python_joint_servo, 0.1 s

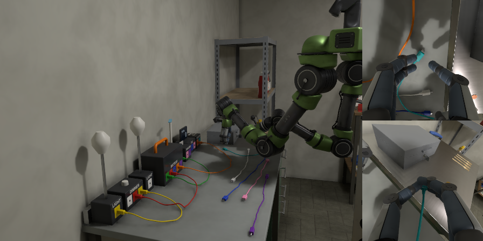R joints -38 0 123 -22 -72 112, 545 -58 80, 75 -49 -45, -35 -86 37, 0, tips 0 -9 145, 12 -2 142, -12 15 147. L joints -9 28 96 35 -99 125, 629 74 53, 9 2 -100, 25 -97 0, 23, tips 0 21 146, 12 -20 147, -12 -19 147. Torso joints 565. Base. Camera -393 1428 526, 70 -69 -20, -70 -71 -4
right.servo_j([-0.663, -0.003, 2.149, -0.377, -1.264, 1.962])
right.gripper.move(0.000)
right.move_thumb(0.000, -0.009, 0.145)
right.move_index(0.012, -0.002, 0.142)
right.move_middle(-0.012, 0.015, 0.147)
left.servo_j([-0.163, 0.493, 1.675, 0.603, -1.731, 2.184])
left.gripper.move(0.023)
left.move_thumb(0.000, 0.021, 0.146)
left.move_index(0.012, -0.020, 0.147)
left.move_middle(-0.012, -0.019, 0.147)
torso.move(0.565)
base.move(0.000, 0.000, 0.000)

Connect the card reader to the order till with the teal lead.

right.move_thumb(0.000, 0.004, 0.139)
right.move_index(0.012, -0.006, 0.140)
right.move_middle(-0.012, -0.006, 0.137)
left.servo_j([-0.132, 0.522, 1.620, 0.704, -1.838, 1.996])
left.move_thumb(0.000, 0.021, 0.145)
left.move_middle(-0.012, -0.019, 0.146)
